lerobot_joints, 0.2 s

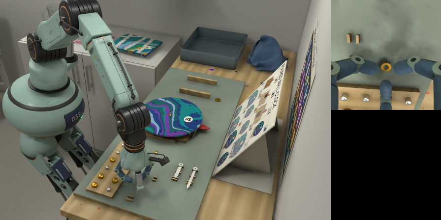R joints 32 43 79 6 50 78, 487 -318 35, 1 0 -100, -40 -91 0, 26, tips 0 -21 133, 18 10 133, -18 11 133. Torso joints 265. Base. Camera 820 -978 836, -28 77 -58, 93 36 2
{"j1.pos": 32.1, "j2.pos": 43.4, "j3.pos": 79.1, "j4.pos": 5.9, "j5.pos": 50.0, "j6.pos": 78.3, "grip.pos": 19, "thumb_x.pos": 0.0, "thumb_y.pos": -21.4, "thumb_z.pos": 132.6, "index_x.pos": 18.3, "index_y.pos": 10.5, "index_z.pos": 132.5, "middle_x.pos": -18.2, "middle_y.pos": 10.5, "middle_z.pos": 132.7, "t1.pos": 264.8, "forward.pos": 0.0, "left.pos": 0.0, "turn_left.pos": 0.0}

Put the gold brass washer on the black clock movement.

{"j1.pos": 32.0, "j2.pos": 44.3, "j3.pos": 79.3, "j4.pos": 6.0, "j5.pos": 48.9, "j6.pos": 78.2, "grip.pos": 19, "thumb_x.pos": 0.0, "thumb_y.pos": -22.1, "thumb_z.pos": 132.1, "index_x.pos": 17.5, "index_y.pos": 10.2, "index_z.pos": 132.7, "middle_x.pos": -18.0, "middle_y.pos": 10.5, "middle_z.pos": 132.6, "t1.pos": 264.9, "forward.pos": 0.0, "left.pos": 0.0, "turn_left.pos": 0.0}
